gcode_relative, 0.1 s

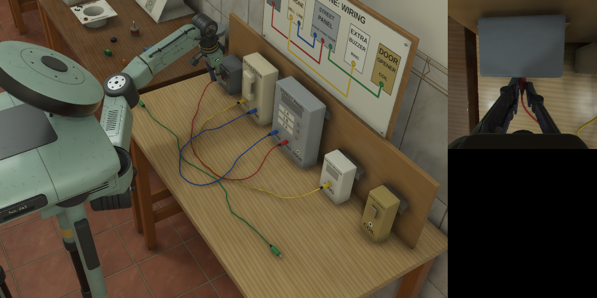R 798 401 69, 24 7 -97, 0 -100 -7, 13. Base. Camera -34 -1025 1236, 38 63 -68, 86 -51 1

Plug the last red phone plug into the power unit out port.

G91 G1 X0.0 Y0.0 Z0.0 A0.0 B0.0 C0.0 S0.0
